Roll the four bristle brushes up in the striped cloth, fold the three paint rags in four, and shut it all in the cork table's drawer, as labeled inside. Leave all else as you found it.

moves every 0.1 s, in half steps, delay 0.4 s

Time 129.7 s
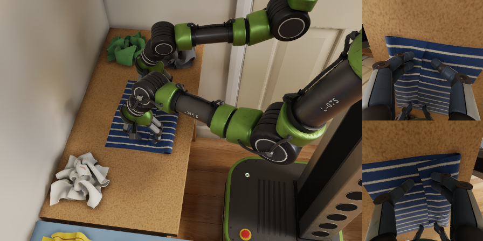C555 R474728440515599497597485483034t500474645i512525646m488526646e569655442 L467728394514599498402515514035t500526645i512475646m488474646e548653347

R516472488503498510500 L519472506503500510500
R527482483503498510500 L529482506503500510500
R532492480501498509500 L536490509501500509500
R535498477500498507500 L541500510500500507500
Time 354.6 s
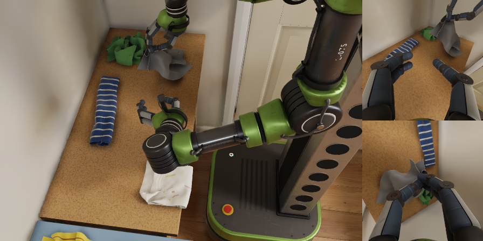C555 R472688450441580495420442511000t500495645i512498646m488507648e575647470 L475699404455538581588503548040t500530646i512472647m488472647e564646361

hold
hold
hold
hold
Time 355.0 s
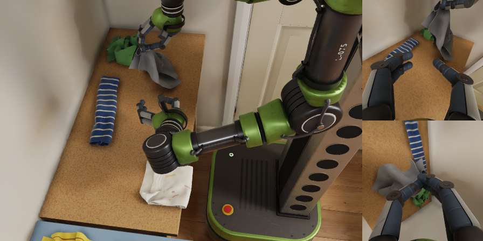C555 R468681444436576495424436511000t500495645i512498646m488507648e572647469 L475699404455538581588503548040t500530646i512472647m488472647e564646361

hold
hold
hold
hold
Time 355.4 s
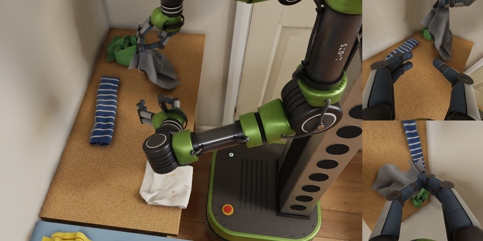C555 R468680443435576495424436511000t500495645i512498646m488507648e572647469 L475699404455538581588503548040t500530646i512472647m488472647e564646361

hold
hold
hold
hold
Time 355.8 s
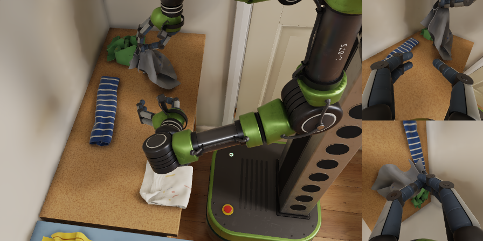C555 R468680443435576495424436511000t500495645i512498646m488507648e572647469 L475699404455538581588503548040t500530646i512472647m488472647e564646361

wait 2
L499498508501502502500t500499500
L496498515504504502500t500494498i500504499m500504499
L490494527507506503500t500498500i500502500m500502500
L487494536508508501500t500494498i500505499m500505499
L483492542510508503500t500501501i500500501m500500501
L482492544510508503500
L482490544510508503500
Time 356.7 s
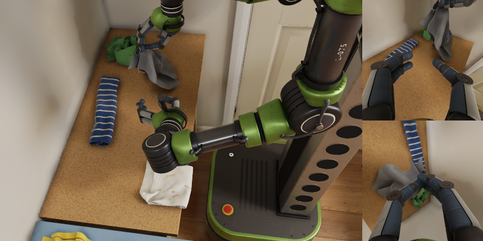C555 R468680443435576495424436511000t500495645i512498646m488507648e572647469 L474699405455537581588503547038t500528645i512473646m488473646e564647360

L484492546511508502500i500499500m500499500
L484490546511508502500
L482492544511510502500
L482492544510510503500
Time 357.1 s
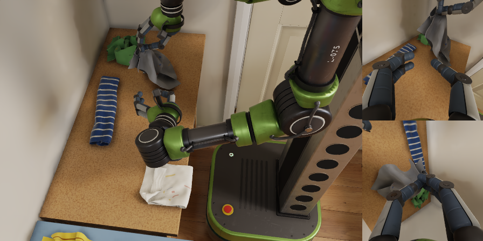C555 R468680443435576495424436511000t500495645i512498646m488507648e572647469 L472698411459532585590502543034t500526645i512475647m488475647e559647359

L484492543510510503500
L488494545510508503500
L492494547
L499498547
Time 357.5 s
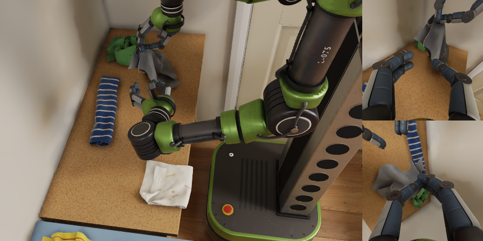C555 R468680443435576495424436511000t500495645i512498646m488507648e572647469 L469697419462527589592501539036t500527646i512474647m488474647e553647359

L503498549
L507502549
L509502547
L507502541
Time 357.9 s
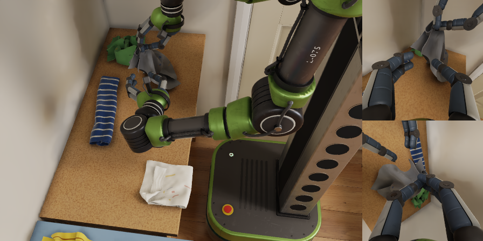C555 R468680443435576495424436511000t500495645i512498646m488507648e572647469 L466696426466522592594500535036t500527646i512474647m488474647e546647360

L506500533
L504500519
L504500509
hold
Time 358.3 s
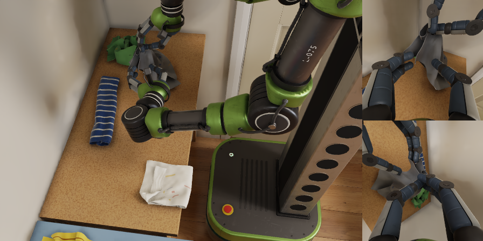C555 R468680443435576495424436511000t500495645i512498646m488507648e572647469 L467696435466521592594500534036t500527646i512474647m488474647e545646361

hold
hold
hold
hold
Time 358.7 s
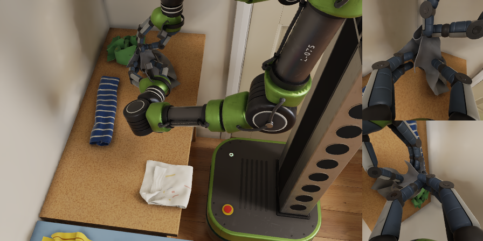C555 R468680443435576495424436511000t500495645i512498646m488507648e572647469 L467696438466521592594500534036t500527646i512474647m488474647e545646362

L498498497500510500500t500495500i500505500m500505500
L495498493500522500500
L491498491500530500500t500495500i500505500m500505500
L490498490500532500500t500495500i500505500m500505500
L490498490500532500500t500495500i500505500m500505500
L491498491500532500500t500495500i500505500m500505500
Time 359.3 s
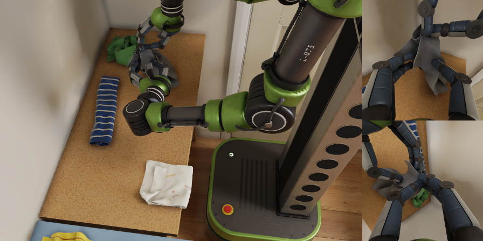C555 R468680443435576495424436511000t500495645i512498646m488507648e572647469 L467696438469521593595500532032t500525646i512476647m488476647e544646362

L493498493500524500500t500495500i500505500m500505500
L495498496t500495500i500505500m500505500
L496498498t500495500i500505500m500505500
L494498499t500495500i500505500m500505500
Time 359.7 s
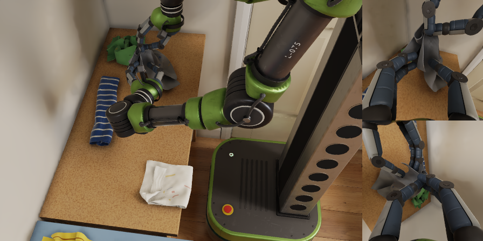C555 R468680443435576495424436511000t500495645i512498646m488507648e572647469 L466696437485521597599500515020t500519646i512482647m488482647e533644364

Lt500495500i500506500m500505500
L494498499t500495500i500506500m500506500
Lt500494500i500506500m500506500
L497498500t500494500i500506500m500506500
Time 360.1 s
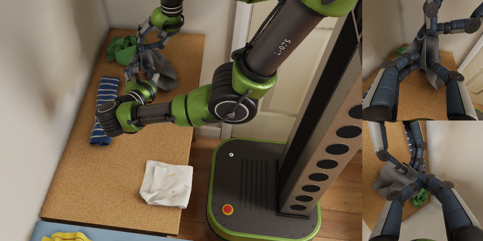C555 R468680443435576495424436511000t500495645i512498646m488507648e572647469 L465696436493521598600500507009t500513646i512487647m488487647e525642365

Lt500494500i500506500m500506500
Lt500494499i500507499m500507499
Lt500489495i500509496m500509496
Lt500481489i500516492m500516492
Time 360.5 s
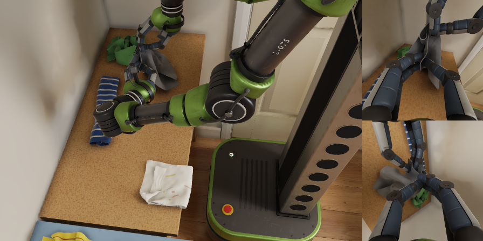C555 R468680443435576495424436511000t500495645i512498646m488507648e572647469 L464696436493521598600500507000t500507646i512493647m488493647e524642365

Lt500475485i500521489m500520489
hold
hold
hold
hold
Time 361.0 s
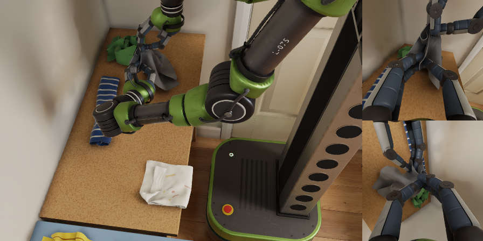C555 R468680443435576495424436511000t500495645i512498646m488507648e572647469 L464696436493521598600500507000t500506647i512495648m488495648e523642366

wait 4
R502496499t500518490i500489493m500484492
Rt500502496i500505498m500499496
R503494500t500483500i500522501m500515499
R504492502t500480500i500526501m500520499
R506490505t500476501m500521500
R510488507t500487500i500514500m500512500
R514482512t500494500m500504500
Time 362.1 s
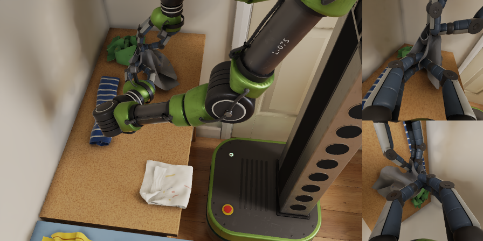C555 R468680443435576495424436511000t500495645i512500646m488508647e572647469 L464696436493521598600500507000t500505646i512495648m488496647e523642366

R516480516 L502498499
R517484517496498498500 L501494494497498507500
R516492518490496497500 L499486488494498512500
R518498522482496496500 L499478481488496521500i500519490
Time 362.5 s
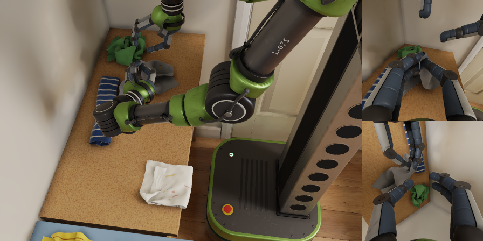C555 R469679444435576495424436511039t500471645i512525647m488528646e573647469 L464696436493521598600500507000t500504646i512496648m488496647e523642366

R523502525475494493500 L499472474482496527500
R527504528471494491500 L497466468480494534500
R528506529469492490500 L497464465478494535500
R527510525467492492500 L497464465478494535500
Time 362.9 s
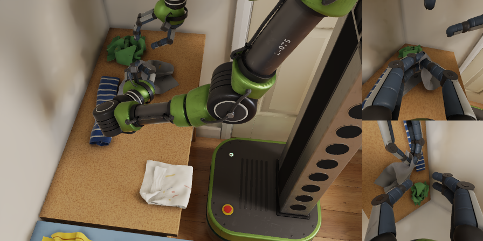C555 R471677447436576493423437511040t500471645i512528646m488528646e574647470 L463695435492522597600503507000t500504645i512496648m488496647e525642365

R527516520468494493500 L497464465478494535500
R524520513468496493500 L496462466480496534500
R519522506469500495500 L495458465481496536500
R516520501469504495500 L494454467479496537500
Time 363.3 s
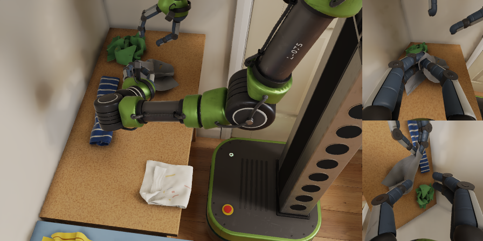C555 R474677451440577480420442518040t500471645i512528646m488528646e577647469 L463691431485530594598520509000t500504645i512496648m488496647e535645363

R512520499469506495500 L495454469478496535500
R509520496468508496500 L495456476474498533500
R508522494469508498500 L495460479473502531500
R509526491469510498500 L496460483472504530500
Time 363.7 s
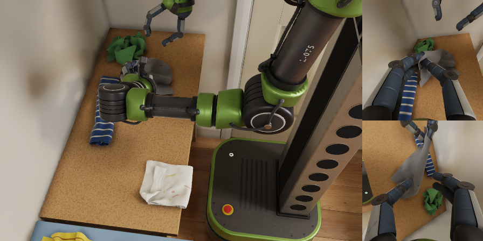C555 R478680453444574464417450525040t500471645i512528646m488528646e579646468 L461685425476537590592539508000t500504645i512496648m488496647e543646361

R510528490469510498500 L495460486472506530500
R511532487468510496500 L495456486472506530500
R512532486468510496500 L495454486472506530500
R510532486469510498500 L495452486471506528500
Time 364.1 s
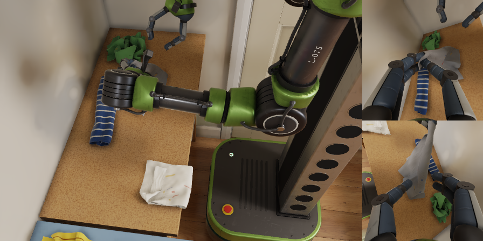C555 R479684452444569454417457537040t500471645i512528646m488528646e580646466 L460678420468544584582557502000t500504645i512496648m488496647e549647360

R511532487469510498500 L495452486471506528500
R511534487469510498500 L495452486471506528500
R511534487467510499500 L495452486472506530500
R511534485466508497500 L495452486470506531500
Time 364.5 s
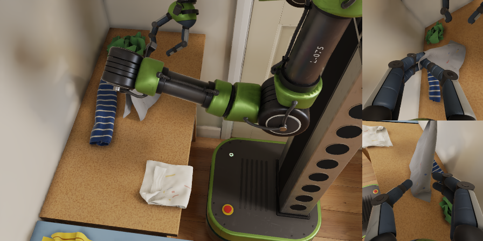C555 R481688450442561445419467548040t500471645i512528646m488528646e582646465 L459672418462551577572569490000t500504645i512496648m488496647e551647360

R511532485468508496500 L495452486470506531500
R510532486468510496500 L495452486471504528500
R510532486469510498500 L495452486471504528500
R509528489474508499500 L496458488476504525500
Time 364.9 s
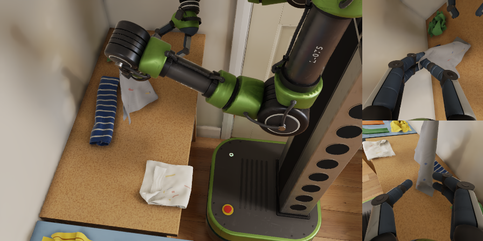C555 R482694448440551438422477558040t500471645i512528646m488528646e582646464 L458664416456556570560576476000t500504645i512496648m488496647e551647360

R509522491480506499500 L499466491481504521500
R505512494487504499500
L500490497
hold
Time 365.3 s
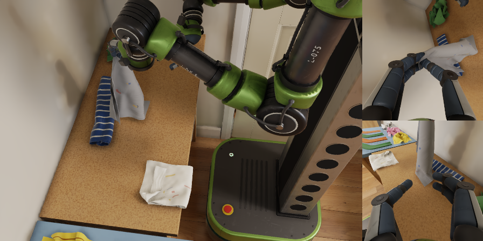C555 R483699445438540433424490565040t500471645i512528646m488528646e581646464 L456657413449560562546580461000t500504645i512496648m488496647e550647361

hold
hold
hold
hold
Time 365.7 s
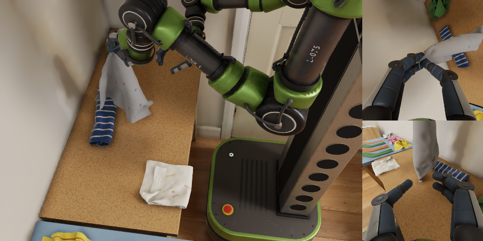C555 R484702444436534431426497567040t500471645i512528646m488528646e580646464 L456653412445560558538580454000t500504645i512496648m488496647e550647361

hold
hold
hold
hold
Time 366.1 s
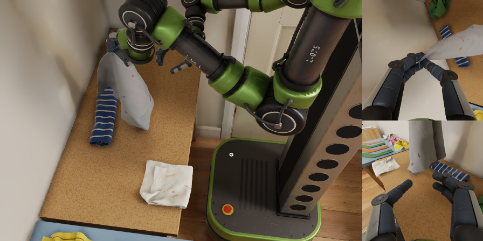C555 R484702444436534431426497567040t500471645i512528646m488528646e580646464 L456653412444560558538580453000t500504645i512496648m488496647e550647361

hold
hold
hold
hold
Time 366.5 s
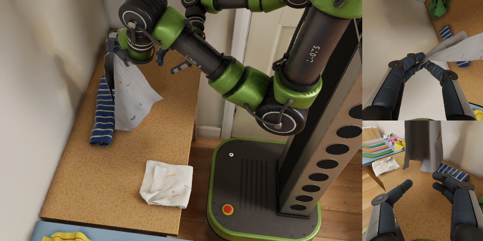C555 R484702444436534431426497567040t500471645i512528646m488528646e580646464 L456653412444560558538580454000t500504645i512496648m488496647e550647361

hold
hold
hold
hold
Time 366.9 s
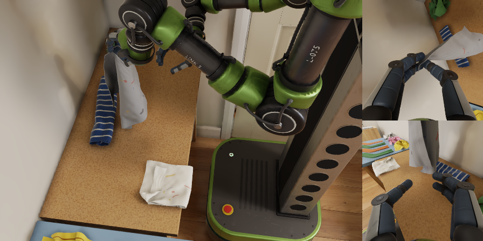C555 R484702444436534431426497567040t500471645i512528646m488528646e580646464 L456653412444560558538580454000t500504645i512496648m488496647e550647361

hold
hold
hold
hold
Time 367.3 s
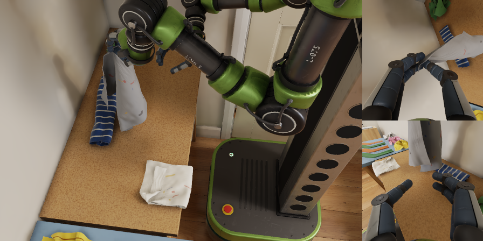C555 R484702444436534431426497567040t500471645i512528646m488528646e580646464 L456653412444560558538580454000t500504645i512496648m488496647e550647361

hold
hold
hold
hold
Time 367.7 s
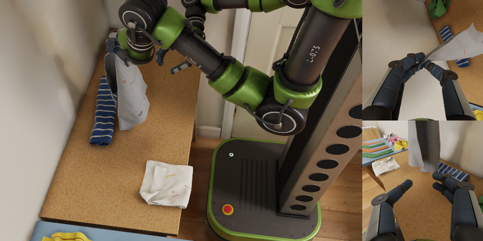C555 R484702444436534431426497567040t500471645i512528646m488528646e580646464 L456653412444560558538580454000t500504645i512496648m488496647e550647361

hold
hold
hold
hold
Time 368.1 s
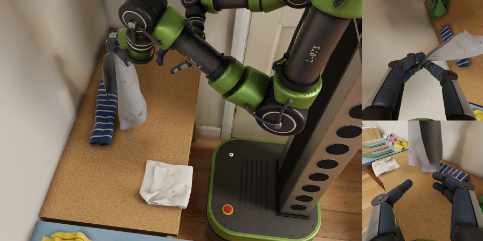C555 R484702444436534431426497567040t500471645i512528646m488528646e580646464 L456653412444560558538580454000t500504645i512496648m488496647e550647361

hold
hold
hold
hold
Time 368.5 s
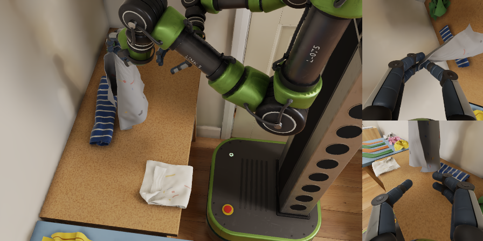C555 R484702444436534431426497567040t500471645i512528646m488528646e580646464 L456653412444560558538580454000t500504645i512496648m488496647e550647361

hold
hold
hold
hold
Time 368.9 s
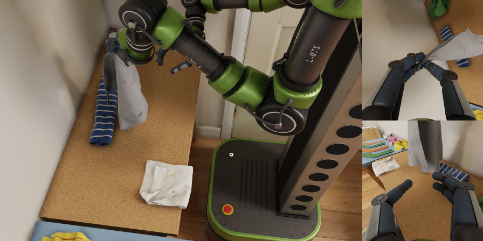C555 R484702444436534431426497567040t500471645i512528646m488528646e580646464 L456653412444560558538580454000t500504645i512496648m488496647e550647361

hold
hold
hold
hold
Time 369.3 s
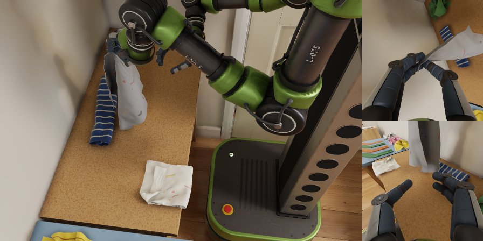C555 R484702444436534431426497567040t500471645i512528646m488528646e580646464 L456653412444560558538580454000t500504645i512496648m488496647e550647361

hold
hold
hold
hold
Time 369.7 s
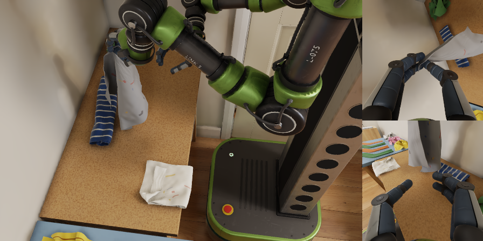C555 R484702444436534431426497567040t500471645i512528646m488528646e580646464 L456653412444560558538580454000t500504645i512496648m488496647e550647361

hold
hold
hold
hold
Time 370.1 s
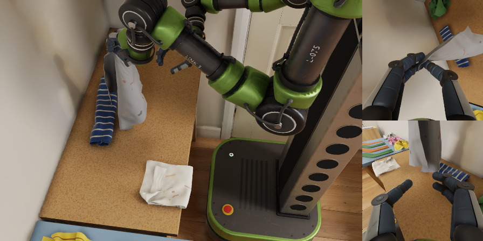C555 R484702444436534431426497567040t500471645i512528646m488528646e580646464 L456653412444560558538580454000t500504645i512496648m488496647e550647361

hold
hold
hold
hold
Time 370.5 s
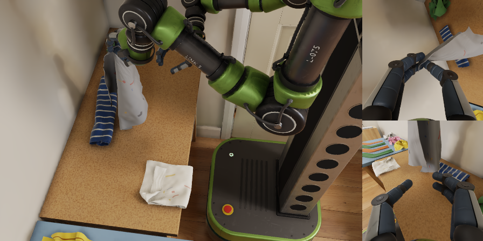C555 R484702444436534431426497567040t500471645i512528646m488528646e580646464 L456653412444560558538580454000t500504645i512496648m488496647e550647361

hold
hold
hold
hold
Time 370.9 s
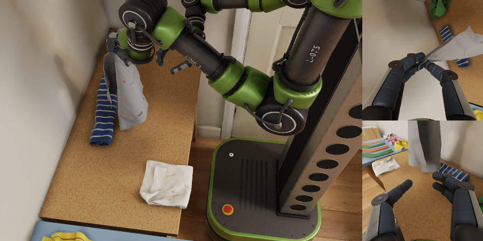C555 R484702444436534431426497567040t500471645i512528646m488528646e580646464 L456653412444560558538580454000t500504645i512496648m488496647e550647361

hold
hold
hold
hold
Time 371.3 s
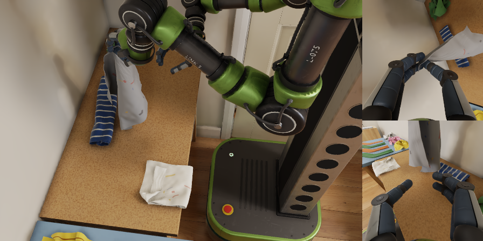C555 R484702444436534431426497567040t500471645i512528646m488528646e580646464 L456653412444560558538580454000t500504645i512496648m488496647e550647361

hold
hold
hold
hold
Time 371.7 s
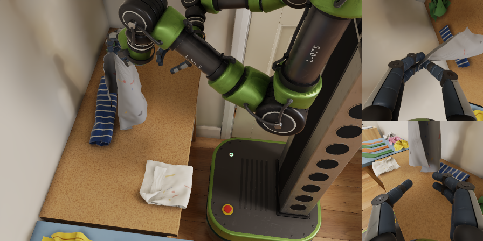C555 R484702444436534431426497567040t500471645i512528646m488528646e580646464 L456653412444560558538580454000t500504645i512496648m488496647e550647361

R496500498500496500500t500502500i500498500m500498500
R488502494500492500500t500505499i500496499m500496499
R476504490500488497500t500502500i500498500m500498500
R466506487500484497500t500506499i500495499m500495499
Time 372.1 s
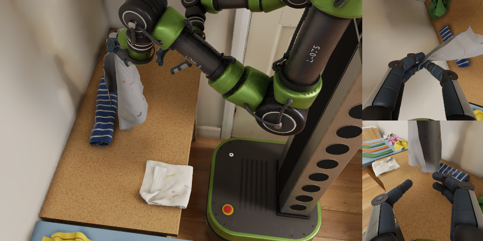C555 R484702444436534431426497567040t500471645i512528646m488528646e580646464 L456653412444560558538580454000t500504645i512496648m488496647e550647361

R461506483500482497500t500499501i500501501m500501501
R460504482500480497500
R460504482502480496500
R460504482502480496500i500501500
